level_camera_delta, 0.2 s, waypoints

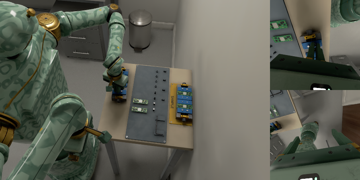R -148 649 228, 0 100 0, -13 0 -99, 110. L -81 900 595, 1 100 1, -89 0 46, 7. Base. Camera 1804, 1 83 55, 100 -1 0

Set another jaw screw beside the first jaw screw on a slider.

R500500500 L500500500500557500493 B500500500
